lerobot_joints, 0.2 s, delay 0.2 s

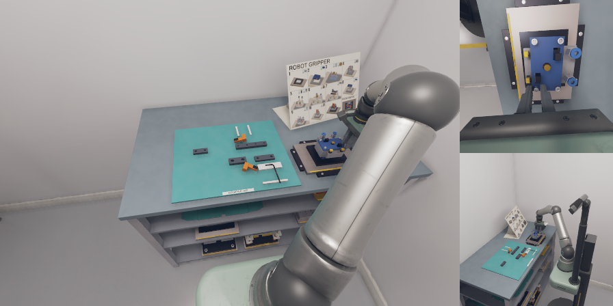R joints 47 38 6 83 -4 60 -132, 473 -402 103, 0 0 -100, 100 3 0, 14. Torso joints 531. Base. Head -9 49. Camera 9 138 660, 65 -10 -75, -15 -99 0
{"j1.pos": 46.5, "j2.pos": 38.1, "j3.pos": 5.6, "j4.pos": 82.7, "j5.pos": -4.0, "j6.pos": 59.6, "j7.pos": -132.0, "grip.pos": 13, "t1.pos": 531.0, "forward.pos": 0.0, "left.pos": 0.0, "turn_left.pos": 0.0, "pan.pos": -8.7, "tilt.pos": 48.7}

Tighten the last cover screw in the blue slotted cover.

{"j1.pos": 47.9, "j2.pos": 38.2, "j3.pos": 7.4, "j4.pos": 83.3, "j5.pos": -5.0, "j6.pos": 58.6, "j7.pos": -138.7, "grip.pos": 0, "t1.pos": 531.0, "forward.pos": 0.0, "left.pos": 0.1, "turn_left.pos": 0.0, "pan.pos": -8.8, "tilt.pos": 48.7}
